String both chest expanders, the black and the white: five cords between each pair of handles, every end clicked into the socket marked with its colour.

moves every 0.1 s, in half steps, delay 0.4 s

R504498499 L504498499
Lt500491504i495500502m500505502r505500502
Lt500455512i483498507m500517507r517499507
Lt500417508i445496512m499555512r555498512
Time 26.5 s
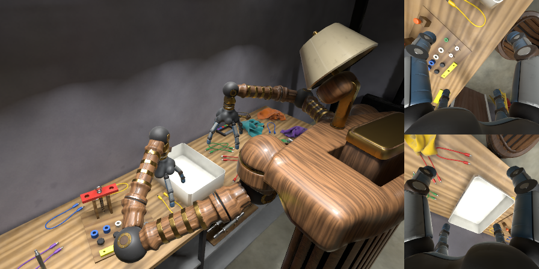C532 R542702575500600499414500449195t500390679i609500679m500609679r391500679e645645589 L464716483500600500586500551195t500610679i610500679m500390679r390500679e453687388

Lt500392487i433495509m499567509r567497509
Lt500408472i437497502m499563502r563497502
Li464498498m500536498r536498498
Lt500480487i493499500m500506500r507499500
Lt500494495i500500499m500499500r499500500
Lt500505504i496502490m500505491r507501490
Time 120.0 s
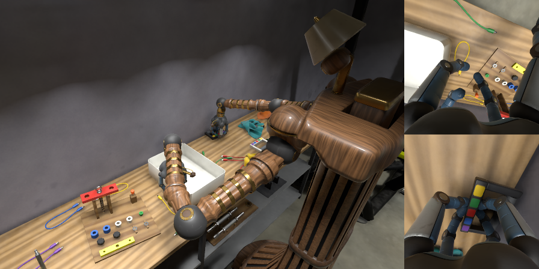C532 R546782701500600500483500598020t500480674i518511674m503520674r486488671e631686645 L475737503500600500530500405162t500647655i520500678m500466632r480500679e500674401

R499498504t502526481m488466474
R497496505t502526481
R497496505t502526481m487467475
Rt502527481i470469476
Rt502527481
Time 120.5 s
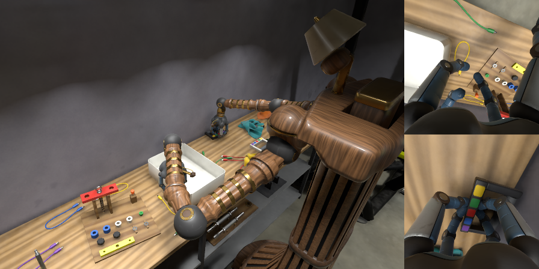C532 R546782701500600500482500598020t500480675i518511674m503520674r486488671e631686645 L475737503500600500530500405162t500647655i520500678m500466632r480500679e500674401

Rt502527481
Rt503527480
R498498500t502521486i476476483m493472481r520520487
Rt501507496i491492495m496490495r506509497
R498498500500504500500t500499500i501500500m499500500r499500500
Rt500499500m499501500
Rt500499500i501500500m498502500r498500500
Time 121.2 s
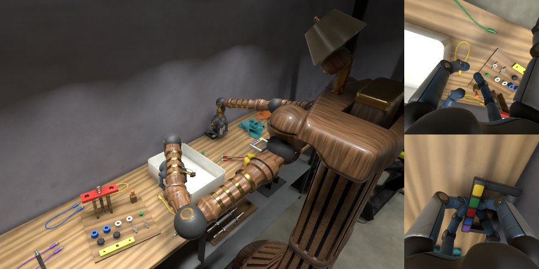C532 R546782702500600500482500598021t500479675i518511674m504519674r486488671e629686644 L475737503500600500530500405162t500647655i520500678m500466632r480500679e499674401

Rt500499499i501500499m498502499r498501499
Rt500494500i508498501m498507501r491503502
Rt500486502i518495503m497516503r480508505
Rt500483503i517491504m497516504r475509507
Rt500491502r482510505
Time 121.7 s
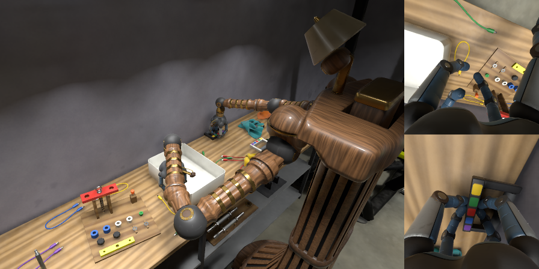C532 R545782702500600500483500599026t500476676i521511675m505521675r484487672e628685644 L475737503500600500530500405162t500647655i520500678m500466632r480500679e499674401

Rt500495502i506495502r493506503
Rt500498501i502496501m499501501r499504501
Rt500503499i494497498m499493498r507502498
Rt500509497i487498495m499486495r514501495
Rt500510496i486500494m500485494r515500494
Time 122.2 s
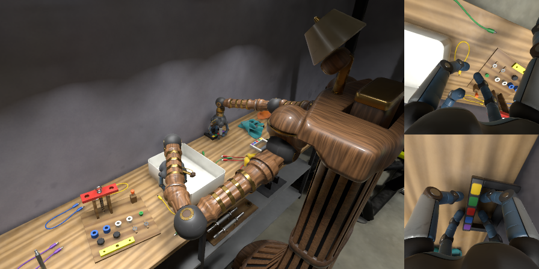C532 R545782702500600500483500599058t500460678i537503678m501538678r461496678e628685644 L475737503500600500530500405162t500647655i520500678m500466632r480500679e499674401

Rt500497502i507500502m500507502r495501502
Ri511499504r492502503
Ri513498505r490503504
R504494497t500495502i506499502m500505502r493503503
R504486497t500496501r495502502
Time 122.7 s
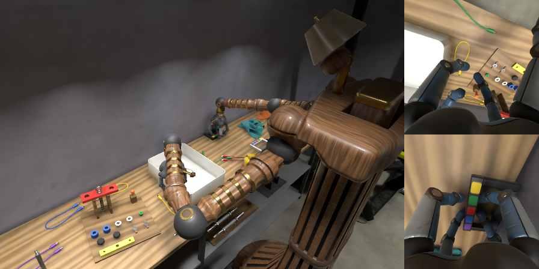C532 R545782702500600500484500599040t500467676i531501675m500527674r467498676e628685644 L475737503500600500530500405162t500647655i520500678m500466632r480500679e499674401

R506470499500496500500t500499500i501500500r499500500
R512450498501490496500i498500500r502499499
R524450498502478490500t500501500r503499499
R538466496502464484500t500501500e500474512
R544484496503454477500
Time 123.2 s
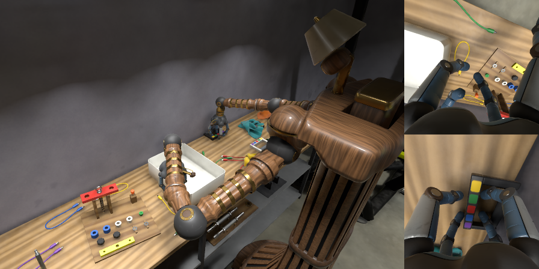C532 R545781702500600500483500599060t500460679i542500679m500540679r457501680e629685645 L475737503500600500530500405162t500647655i520500678m500466632r480500679e499674401

R548488497504450475500
R548488495502448475500
R548490495502450475500
R550490495504450473500e509482509
R550488495504450473500
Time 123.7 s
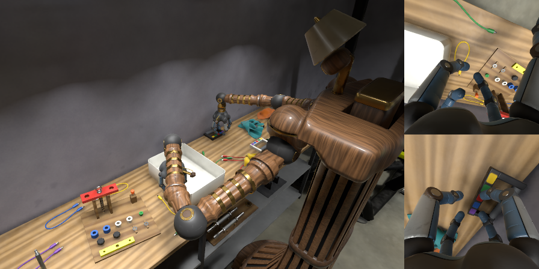C532 R552771702511599504458501591060t500460679i540500679m500540679r459500679e634680649 L475737503500600500530500405162t500647655i520500678m500466632r480500679e500674401

R548488495504450475500
R548490495502450475500
R550490495502450475500
R550490495504450475500e526474514
R550490495504452475500
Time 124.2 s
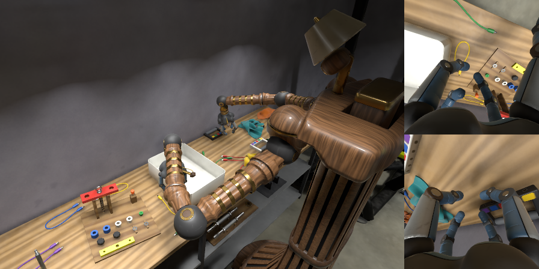C532 R566768701529594519421512560060t500460679i540500679m500540679r460500679e641676653 L475737503500600500530500405162t500647655i520500678m500466632r480500679e499674401

R548490495502454475500
R542492496503460479500
R530494498502472486500
R518496497501484492500
hold
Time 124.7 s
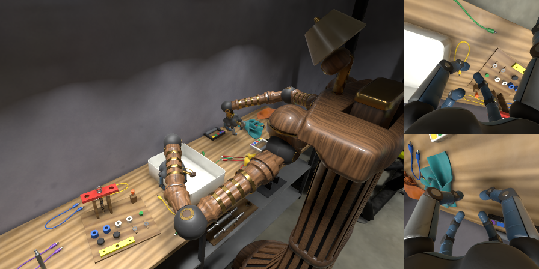C532 R579765700536585539407531517060t500460679i540500679m500540679r460500679e652670657 L475737503500600500530500405162t500647655i520500678m500466632r480500679e499674401

hold
hold
R504498499500500500500
R504498499
Rt500503500m500500501r501500500
